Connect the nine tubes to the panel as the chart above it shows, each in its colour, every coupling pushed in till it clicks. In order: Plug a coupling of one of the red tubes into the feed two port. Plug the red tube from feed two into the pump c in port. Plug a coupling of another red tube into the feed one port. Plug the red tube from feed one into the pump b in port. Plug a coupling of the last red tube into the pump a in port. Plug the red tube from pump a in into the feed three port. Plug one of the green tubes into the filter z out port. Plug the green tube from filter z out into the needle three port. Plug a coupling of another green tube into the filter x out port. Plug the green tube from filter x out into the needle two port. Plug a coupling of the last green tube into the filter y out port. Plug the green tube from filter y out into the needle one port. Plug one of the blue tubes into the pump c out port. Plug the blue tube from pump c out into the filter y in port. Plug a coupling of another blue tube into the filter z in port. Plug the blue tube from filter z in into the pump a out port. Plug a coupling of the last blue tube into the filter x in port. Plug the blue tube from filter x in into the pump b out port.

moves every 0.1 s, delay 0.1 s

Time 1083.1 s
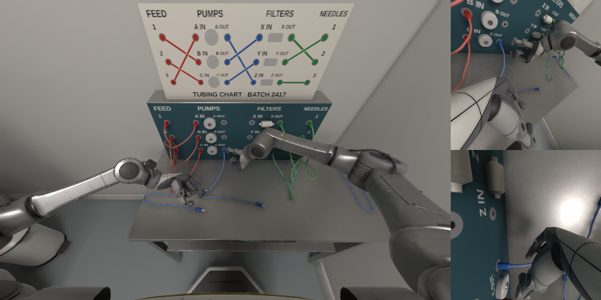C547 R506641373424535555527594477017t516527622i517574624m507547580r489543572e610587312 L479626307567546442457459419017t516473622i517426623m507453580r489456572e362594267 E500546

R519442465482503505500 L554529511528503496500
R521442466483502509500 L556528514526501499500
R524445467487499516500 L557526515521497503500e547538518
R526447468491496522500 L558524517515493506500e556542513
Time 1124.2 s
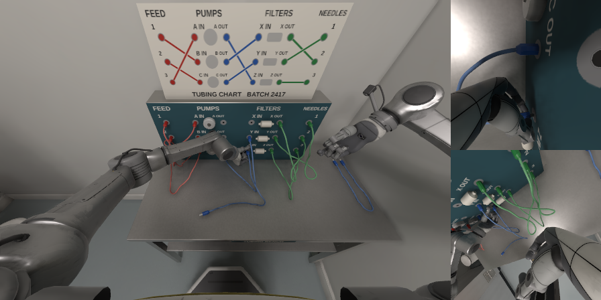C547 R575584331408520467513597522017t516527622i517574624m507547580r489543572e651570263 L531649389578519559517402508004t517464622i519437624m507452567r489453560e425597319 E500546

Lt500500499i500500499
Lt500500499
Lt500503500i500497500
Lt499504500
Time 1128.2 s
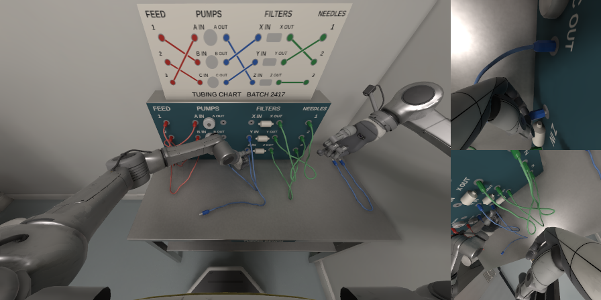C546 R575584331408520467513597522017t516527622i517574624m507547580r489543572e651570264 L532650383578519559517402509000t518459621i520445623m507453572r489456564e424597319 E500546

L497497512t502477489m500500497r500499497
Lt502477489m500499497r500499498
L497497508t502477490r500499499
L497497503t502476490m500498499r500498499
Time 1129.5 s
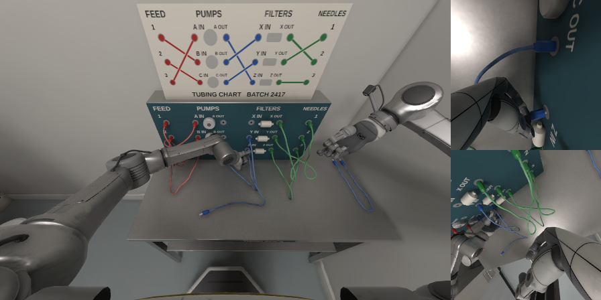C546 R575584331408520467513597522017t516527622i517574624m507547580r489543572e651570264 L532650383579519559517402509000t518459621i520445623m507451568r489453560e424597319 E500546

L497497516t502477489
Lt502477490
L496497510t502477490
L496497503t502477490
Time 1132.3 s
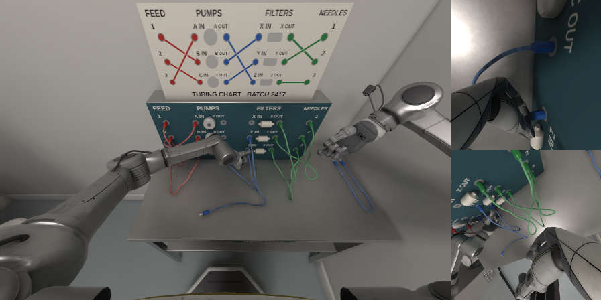C547 R575584331408520467513597522017t516527622i517574624m507547580r489543572e651570263 L532650384578519559517402509000t518459621i520446623m507451568r489453560e424598318 E500546

Lt503476489
R494501496503499500500 Lt502480491i504518487m500501501r500501501
R486505492506497500500 Lt500494497i501503496m500500502r500502505
R472511486512493499500 Lt498509500i498486500m500503508r500502507
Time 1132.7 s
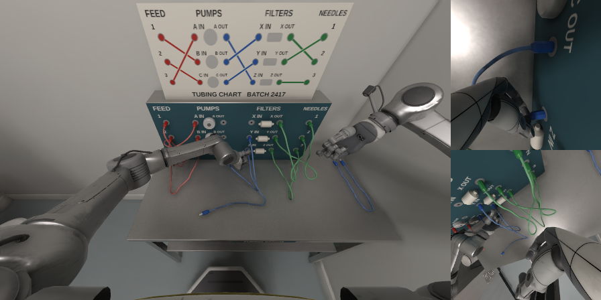C547 R574585330408521467513596525017t516527622i517574624m507547580r489543572e651570262 L532650384578519559517402509000t518459622i520446623m507452568r489454561e424598318 E500546

R457518480518489498500 Lt498513501i498481501m500501507r500503508
R447525478522487497500 Lt497515501i497481501r500502507
R443530480525486497500 Lt499508501i499491501m500500502
R442534483526486497500 L497499498t500502500i500499500m500500505
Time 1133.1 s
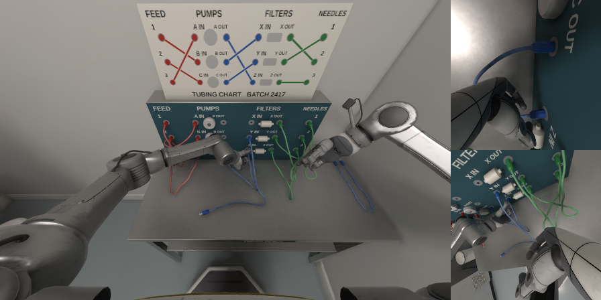C547 R556594322415534459510586551017t516527622i517574624m507547580r489543572e649577263 L532650384578519559517402508017t516472622i517425623m507453576r489457571e424598318 E500546

R441537485526486497500 L494498497i500502500
R442539487525486497500 L488495495
R442540489525486497500 L481491492
R443540491525486497500 L474482489
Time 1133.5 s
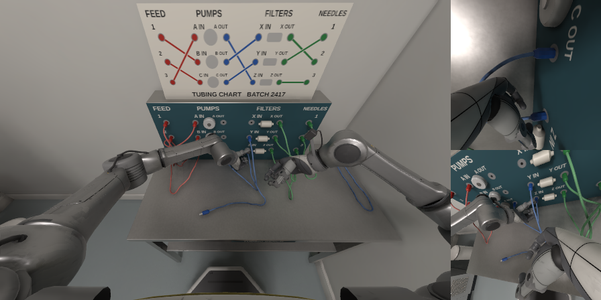C547 R533611316426552458498562579017t516527622i517574624m507547580r489543572e641591269 L529649382578519559517402508017t516473622i517426623m507453580r489457572e421598318 E500546

R443542492525486497500 L471473486
R444543494525487497500 L471464483e466480498
R445544496525487497500 L471457479e465475498
R448546499524488497500 L473451476
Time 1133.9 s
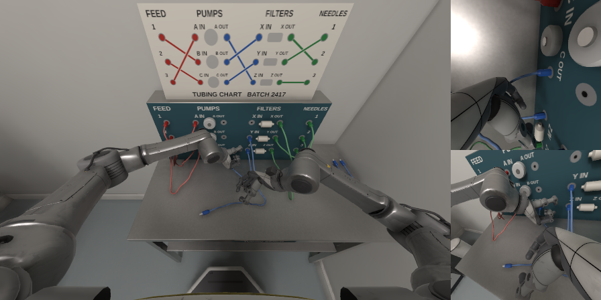C547 R510630314436568465481531593017t516527622i517574624m507547580r489543572e628607276 L517637376578519560517402508017t516473622i517426623m507453580r489457572e408593316 E500546

R451548502522489498500 L475449472
R459548503518490498500 L476446470
R470546503514493498500e475522495 L477445469500501500500
R483537502509496499500e484516492 L473446473501504500500
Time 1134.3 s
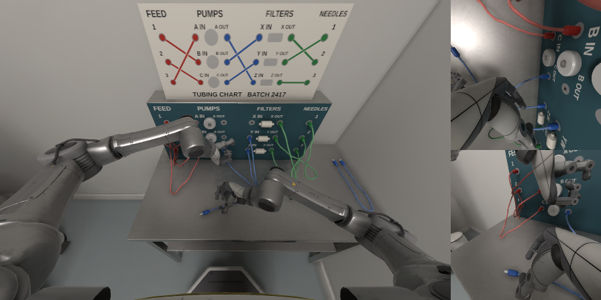C547 R491652316443579476465503594017t516527622i517574624m507547580r489543572e611623277 L505613363578519560517402508017t516473622i517426623m507453580r489457572e391578313 E500546

R494526500 L467449478501508500500
R499515500 L458453485502512499500
L451456492502516499500
L445460496503520498500
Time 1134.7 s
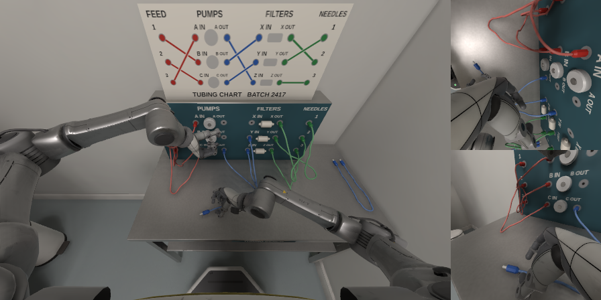C547 R489660316444580478464500593017t516527622i517574624m507547580r489543572e609625275 L491596356585518550518402505017t516473622i517426623m507453580r489457572e378567306 E500546

L441466498503523498500
L440475498504525498500
R501500499 L440482499504526497500
L450488499504522497500
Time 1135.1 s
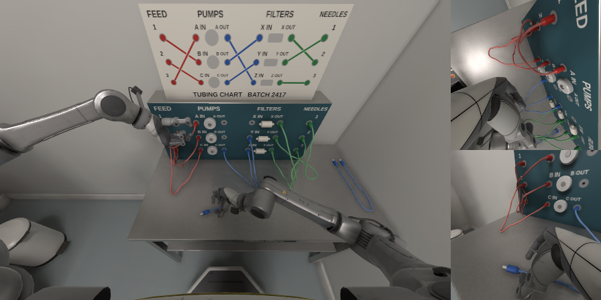C547 R489660316444580478464500593017t516527622i517574624m507547580r489543572e610625275 L468584354596516521517402495017t516473622i517426623m507453580r489457572e362559287 E500546

L464493499503516497500
L481496499502510498500
hold
hold
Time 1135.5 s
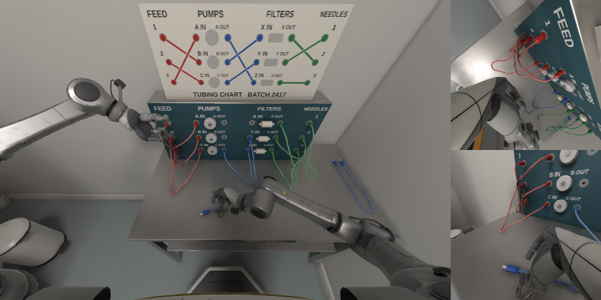C547 R489660316444580478464500593017t516527622i517574624m507547580r489543572e610625275 L454581353599513501513401489017t516473622i517426623m507453580r489457572e357561279 E500546

hold
hold
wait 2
R502499500 L502500499
hold
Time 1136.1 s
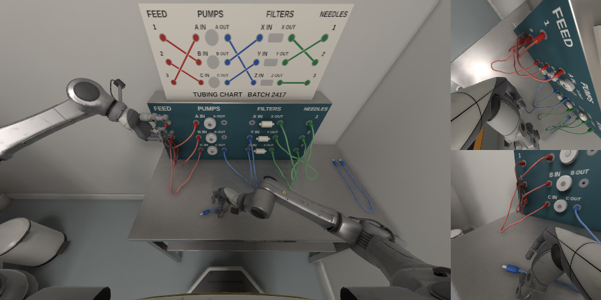C547 R489660316444580478464500593017t516527622i517574624m507547580r489543572e610625275 L454581353599513501513401489017t516473622i517426623m507453580r489457572e357561279 E500546

L502499499
hold
hold
R495502498
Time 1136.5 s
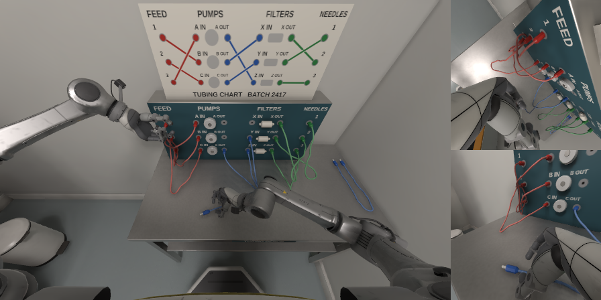C547 R490660316444580478464500593017t516527622i517574624m507547580r489543572e610625275 L455581353599513501513401489017t516473622i517426623m507453580r489457572e357562279 E500546

R487505497500500501500
R480510496499500502500
R478513496499500502500
R484517496
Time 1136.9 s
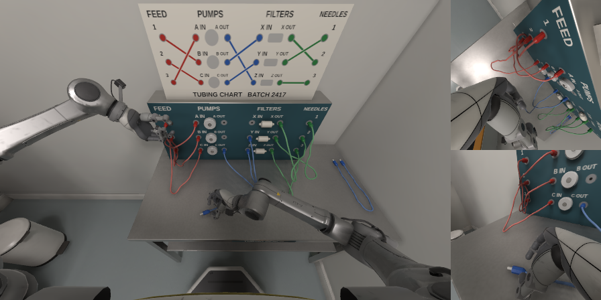C547 R483663315442579477464501593017t516527622i517574624m507547580r489543572e606628275 L455581353599513501513401489017t516473622i517426623m507453580r489457572e357562279 E500546

R493519497500500501500
R499516499
R501510499
hold
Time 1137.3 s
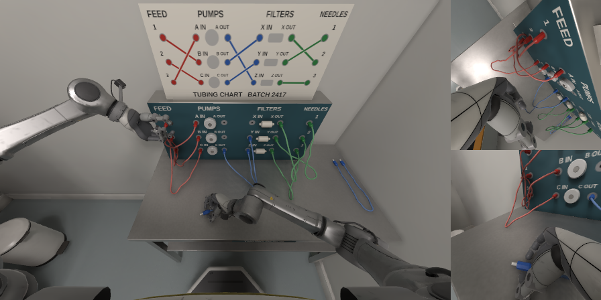C547 R480670315442578477464501593017t516527622i517574624m507547580r489543572e602630274 L455581353599513501513401489017t516473622i517426623m507453580r489457572e357562279 E500546

hold
hold
R501501499t500503500i500497500
Rt501504500i501495500
hold
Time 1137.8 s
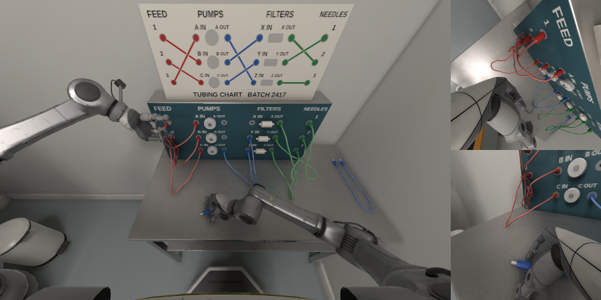C547 R480671315442578477464500593016t516528622i517573623m507547580r489543571e602631274 L455581353599513501513401489017t516473622i517426623m507453580r489457572e357562279 E500546

Rt500504501i500496501
Rt500503501i500496501
Rt500504500i500495500
Rt501505500i501495500
